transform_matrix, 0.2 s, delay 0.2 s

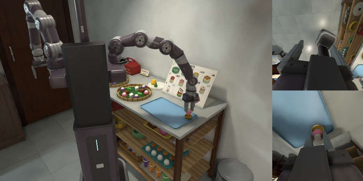R -101 -639 73, 1 1 -100, 12 -99 -1, 36. L 313 363 270, 0 0 -100, 27 -96 0, 94. Base. Camera -1199 -86 790, 89 -15 -43, -18 -98 -3
right matrix: 0.993 0.119 0.005 -0.101 0.119 -0.993 0.006 -0.639 0.006 -0.005 -1.000 0.073; gripper: 0.036
left matrix: 0.964 0.267 -0.004 0.313 0.267 -0.964 -0.002 0.363 -0.004 0.001 -1.000 0.270; gripper: 0.094
base: 0.000 0.000 0.000

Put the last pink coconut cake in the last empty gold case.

right matrix: 0.993 0.118 0.004 -0.101 0.118 -0.993 0.005 -0.641 0.005 -0.005 -1.000 0.054
left matrix: 0.964 0.267 -0.004 0.312 0.267 -0.964 -0.003 0.363 -0.004 0.002 -1.000 0.270
